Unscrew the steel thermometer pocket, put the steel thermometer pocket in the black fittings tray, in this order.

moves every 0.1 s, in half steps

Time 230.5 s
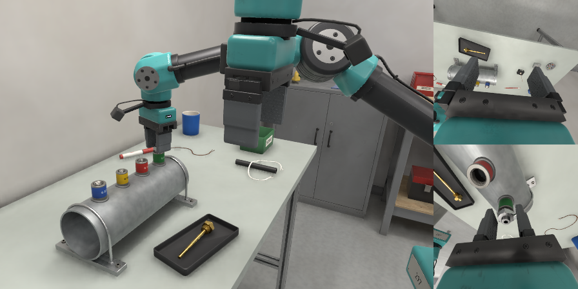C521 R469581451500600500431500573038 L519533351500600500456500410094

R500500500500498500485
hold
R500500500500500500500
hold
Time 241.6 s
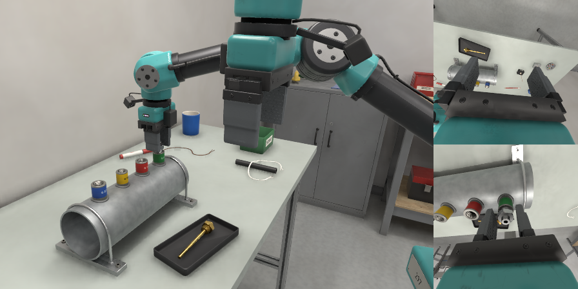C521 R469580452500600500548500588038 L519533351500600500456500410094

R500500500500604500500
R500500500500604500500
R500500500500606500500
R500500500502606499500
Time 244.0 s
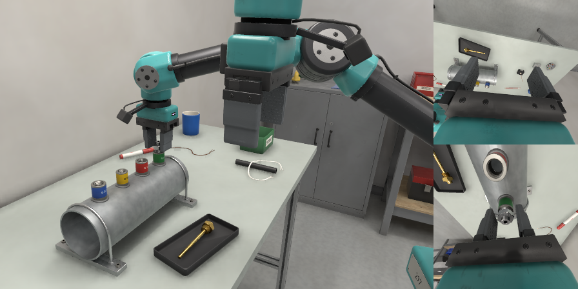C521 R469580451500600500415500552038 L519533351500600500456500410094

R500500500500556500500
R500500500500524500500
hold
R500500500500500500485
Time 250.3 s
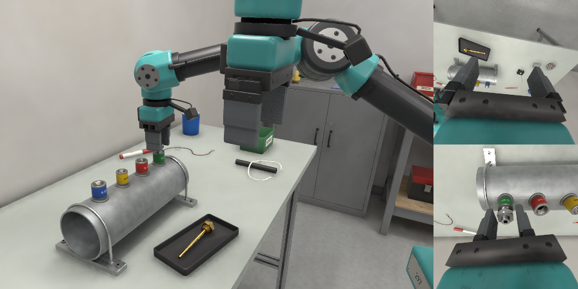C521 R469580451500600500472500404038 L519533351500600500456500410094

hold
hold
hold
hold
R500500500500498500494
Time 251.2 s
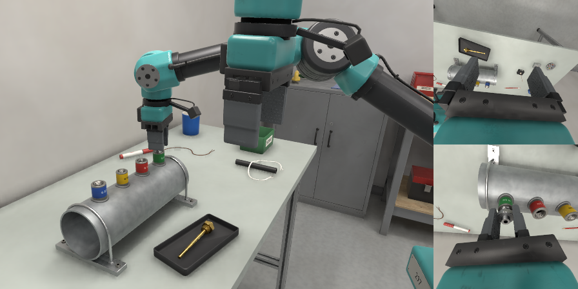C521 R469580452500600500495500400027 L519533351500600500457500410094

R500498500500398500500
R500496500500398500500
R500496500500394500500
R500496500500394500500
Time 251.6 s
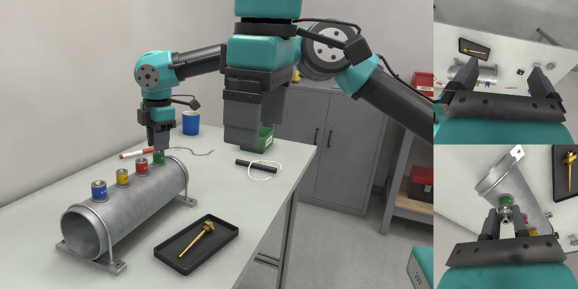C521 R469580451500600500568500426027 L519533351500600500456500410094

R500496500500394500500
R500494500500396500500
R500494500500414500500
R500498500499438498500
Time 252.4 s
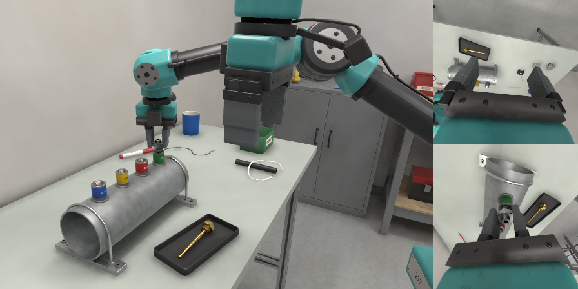C521 R469579451500600500600500498027 L519533351500600500456500410094

R500482500500506500500
R500460500500512500500
R500442500500516500500
R500436500500518500500
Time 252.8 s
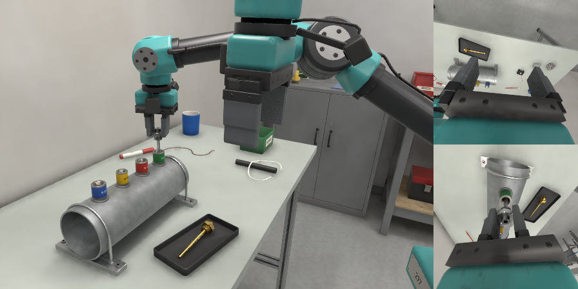C521 R469569451500600500599500488027 L519533351500600500456500410094

R500432500500520500500
R500432500500520500500
R500432500500520500500
R501436496498520501500
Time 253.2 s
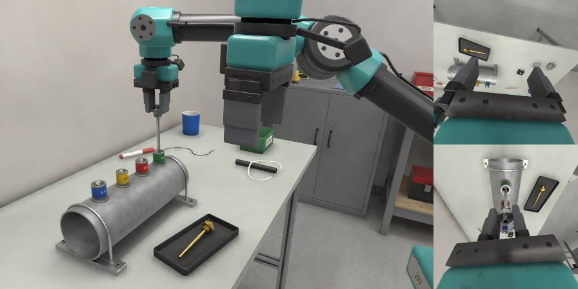C521 R469554451500600500596500473027 L519533351500600500456500410094

R513450472494520502500
R527468447488520503500
R542488431481518507500
R548508425476516511500
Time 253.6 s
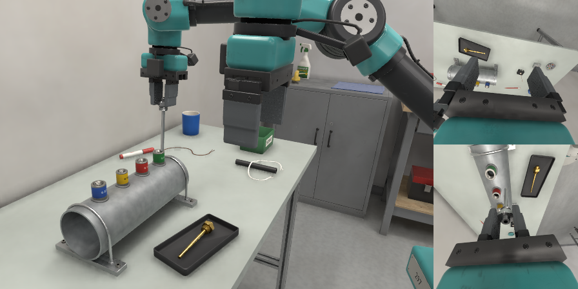C521 R474549441497600492592500461027 L519533351500600500457500410094

R555520421473516514500
R557532420473516514500
R558542424475514513500
R557552427475512513500
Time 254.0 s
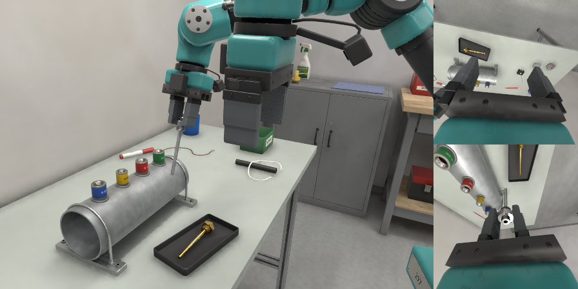C521 R488557422483594471586500449027 L519533351500600500456500410094

R552560432477512514500
R549566437481512513500
R546574446484510510500
R543582453486510510500
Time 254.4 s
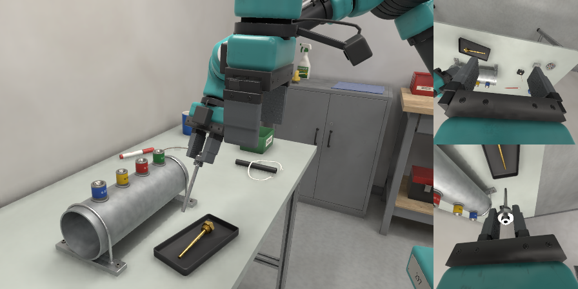C521 R498572409472588461581500442027 L519533351500600500456500410094

R534582464489508507500
R528578474495506503500
R519562485496504501500
R512544493
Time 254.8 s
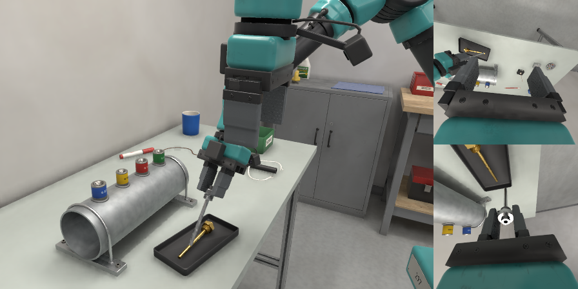C521 R504587404468585458579500438027 L519533351500600500456500410094

R506524498
R502510499
hold
hold
hold
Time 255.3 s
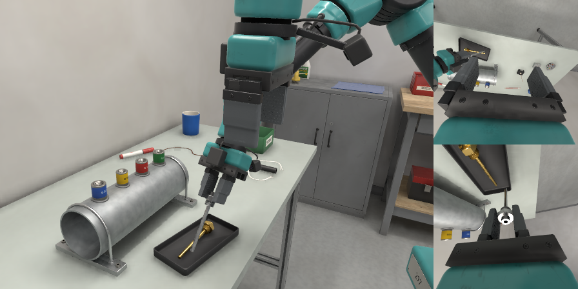C521 R504590404468585458579499438027 L519533351500600500456500410094

R501514504501502502500
R506530509
R512538515501500498500
R516534521505500495500
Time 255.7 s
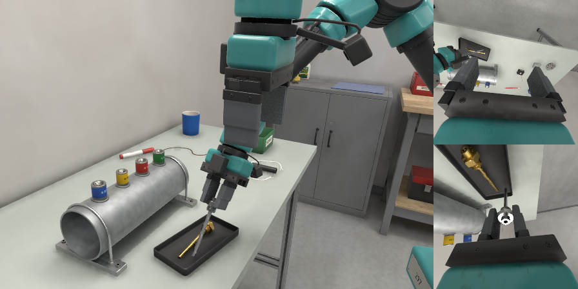C521 R506595406467585459578500438027 L519533351500600500456500410094

R519532526513500488500
R522532529522500482500
R524536527527500476500
R521540525527500476500
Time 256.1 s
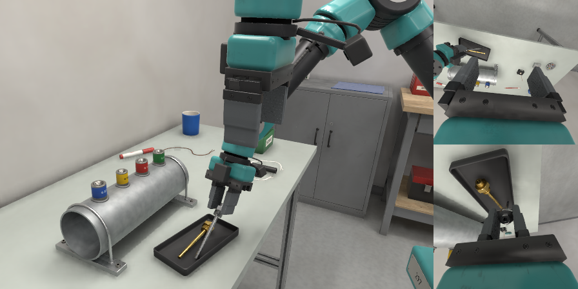C521 R509601411476592468578499438027 L519533351500600500456500410094

R519540524527500476500
R516542521526500474500
R512544515524498475500
R510544514522498475500
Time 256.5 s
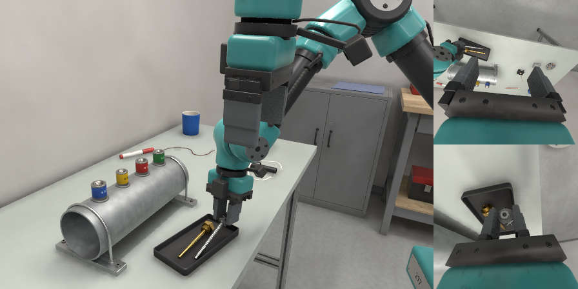C521 R514611417496599488578496438027 L519533351500600500456500410094

R508538508516500481500
R505530505510500489500
R503514503
hold
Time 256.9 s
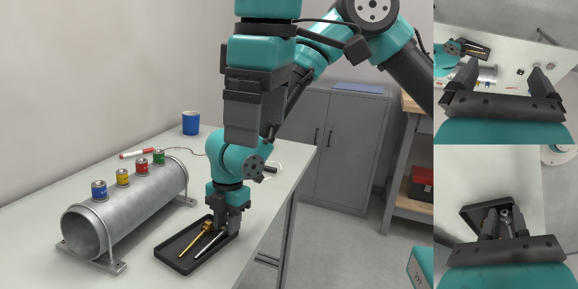C521 R515617418505600496578494438027 L519533351500600500456500410094

R500500500
hold
R500500500500500500510
R500500500500500500505
hold
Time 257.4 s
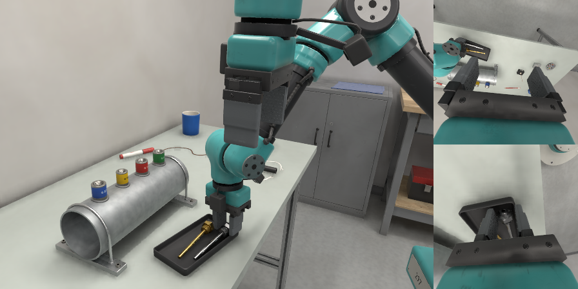C521 R515617418504600496578494438035 L519533351500600500456500410094

hold
R500498500
R500484500
R500468500
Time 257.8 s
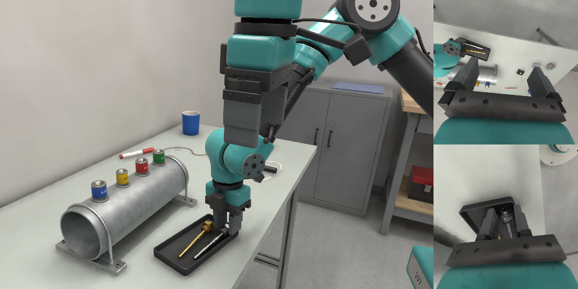C521 R515617418505600496578494438032 L519533351500600500456500410094

R502448499
R504434501500500500518
R516424506
R528422511499500498525
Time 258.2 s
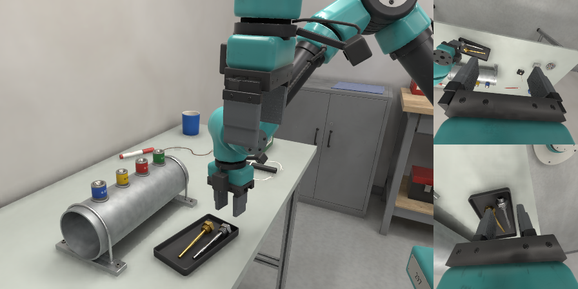C521 R516602419504600496578494438045 L519533351500600500457500410094

R537436513
R541452514500500500508
R537470513
R527482509
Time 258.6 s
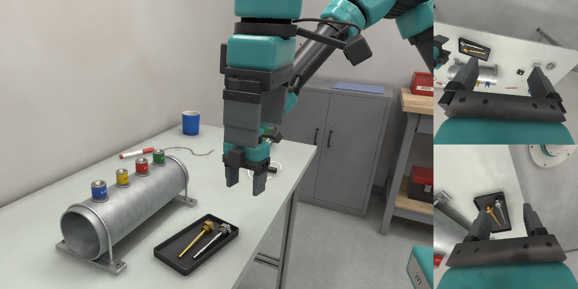C521 R525591422504600496578494438062 L519533351500600500456500410094

R516492504
R504498501
hold
hold
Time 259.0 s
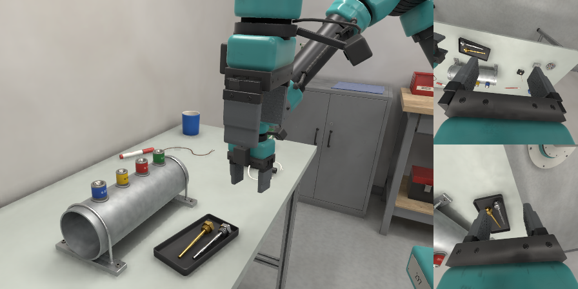C521 R527590422504600496578494438062 L519533351500600500456500410094

hold
hold
hold
hold
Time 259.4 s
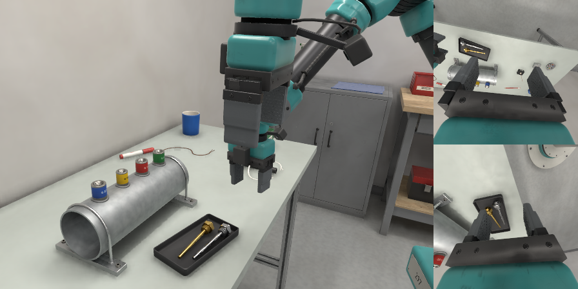C521 R527590422505600496578494438062 L519533351500600500456500410094

hold
hold
hold
hold
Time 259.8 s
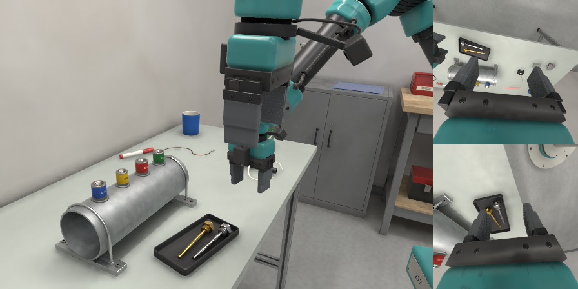C521 R527590422505600496578494438062 L519533351500600500456500410094

done
